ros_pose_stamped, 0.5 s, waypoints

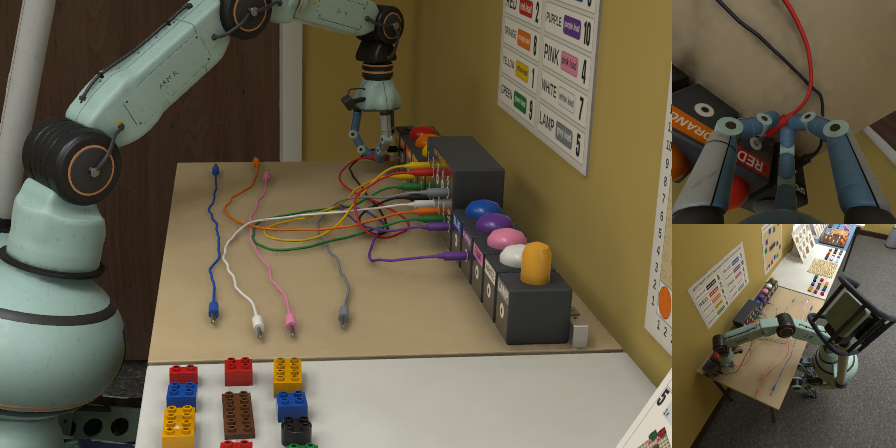R 611 174 782, 1 -1 -100, 8 100 -1, 7, tips 0 -14 146, 8 9 144, -4 7 142. Base. Camera -372 -1710 1292, 41 86 -29, 90 -43 1
pose: {position: {x: 0.6107, y: 0.1742, z: 0.7815}, orientation: {x: 0.038, y: 0.999, z: -0.003, w: 0.005}}
gripper: {position: 0.0074}
thumb: {thumb_x: 0.0000, thumb_y: -0.0144, thumb_z: 0.1461}
index: {index_x: 0.0085, index_y: 0.0088, index_z: 0.1439}
middle: {middle_x: -0.0041, middle_y: 0.0074, middle_z: 0.1419}
base: {forward: 0.0000, left: 0.0000, turn_left: 0.000}

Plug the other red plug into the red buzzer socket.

pose: {position: {x: 0.6271, y: 0.1676, z: 0.7815}, orientation: {x: 0.038, y: 0.999, z: -0.009, w: 0.018}}
gripper: {position: 0.0093}
thumb: {thumb_x: 0.0000, thumb_y: 0.0101, thumb_z: 0.1305}
index: {index_x: -0.0148, index_y: -0.0090, index_z: 0.1240}
middle: {middle_x: 0.0126, middle_y: -0.0074, middle_z: 0.1263}
